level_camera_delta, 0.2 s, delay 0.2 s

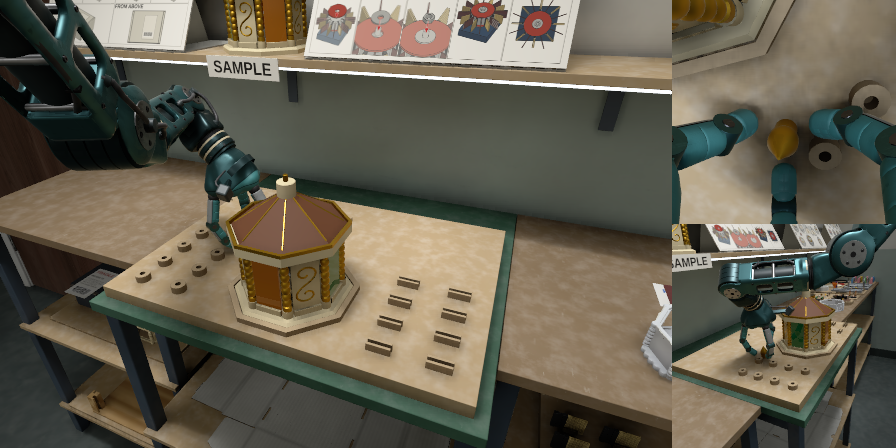R -167 395 666, 13 99 -4, -91 14 39, 40, tips 0 -29 153, 24 14 153, -24 14 152. Base. Camera 1242, -1 49 87, 100 1 0

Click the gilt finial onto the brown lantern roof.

R500500500500500500485t500508500i492495500m506497500 B500500500
